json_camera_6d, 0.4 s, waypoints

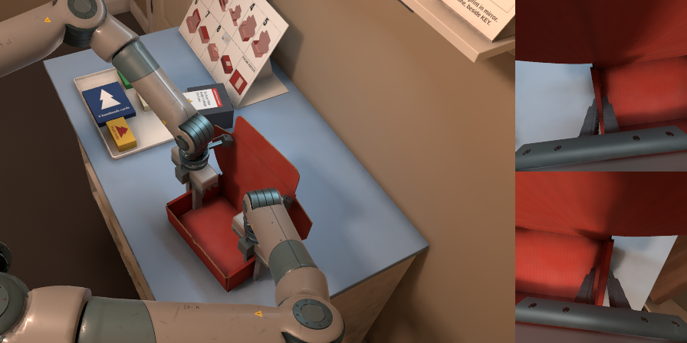R -10 233 1257, -8 63 77, 63 63 -45, 26. L -161 78 1359, -8 62 78, 63 64 -44, 9. Base. Camera 1900, 8 -62 -78
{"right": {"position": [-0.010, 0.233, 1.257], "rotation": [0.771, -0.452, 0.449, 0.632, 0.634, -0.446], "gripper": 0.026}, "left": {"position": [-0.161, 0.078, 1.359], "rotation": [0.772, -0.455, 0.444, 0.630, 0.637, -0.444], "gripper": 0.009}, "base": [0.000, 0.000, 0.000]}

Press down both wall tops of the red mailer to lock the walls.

{"right": {"position": [-0.006, 0.201, 1.217], "rotation": [0.769, -0.458, 0.446, 0.634, 0.636, -0.440], "gripper": 0.026}, "left": {"position": [-0.161, 0.081, 1.363], "rotation": [0.770, -0.458, 0.444, 0.633, 0.634, -0.443], "gripper": 0.007}, "base": [0.000, 0.000, 0.000]}
